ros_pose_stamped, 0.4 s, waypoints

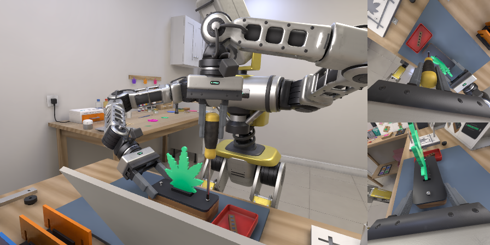R 431 -53 45, -3 87 -50, 100 4 0, 76. L 426 77 211, 0 0 -100, 47 -88 0, 29. Base. Camera 839 275 314, -82 -54 -18, -55 83 3
right_pose: {position: {x: 0.4313, y: -0.0529, z: 0.0454}, orientation: {x: -0.600, y: -0.623, z: -0.349, w: 0.360}}
right_gripper: {position: 0.0757}
left_pose: {position: {x: 0.4264, y: 0.0768, z: 0.2111}, orientation: {x: 0.970, y: 0.244, z: 0.001, w: 0.002}}
left_gripper: {position: 0.0291}
base: {forward: 0.0000, left: 0.0000, turn_left: 0.000}

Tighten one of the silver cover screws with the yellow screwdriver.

right_pose: {position: {x: 0.4329, y: -0.0531, z: 0.0455}, orientation: {x: -0.594, y: -0.629, z: -0.346, w: 0.363}}
right_gripper: {position: 0.0655}
left_pose: {position: {x: 0.4272, y: 0.0765, z: 0.2091}, orientation: {x: 0.964, y: 0.267, z: 0.005, w: 0.004}}
left_gripper: {position: 0.0191}
